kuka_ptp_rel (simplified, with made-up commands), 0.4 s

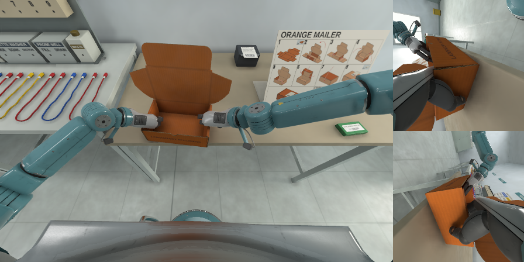R joints 103 34 -127 115 1 -24 49, 500 -44 49, 58 9 -81, 3 99 13, 10, tips 19 36 122, 20 61 125, 4 60 125. L joints 30 45 -34 112 58 -51 -72, 521 190 22, 67 4 -74, 5 99 10, 3, tips 13 -38 123, 19 -56 123, 4 -56 125. Torso joints 258. Base. Head 1 57. Camera 156 0 500, 55 1 -84, 2 -100 0

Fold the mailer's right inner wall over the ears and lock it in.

R: PTP_REL {A1 -0.16, A2 0.31, A3 0.12, A4 -0.24, A5 -0.30, A6 0.67, A7 -0.05}
R: GRIP(0.3)
R: SET_thumb({thumb_x -1.3, thumb_y -1.3, thumb_z 0.2})
R: SET_index({index_x -0.1, index_y 1.8, index_z 2.2})
R: SET_middle({middle_x 0.0, middle_y -1.4, middle_z 0.2})
L: GRIP(0.0)
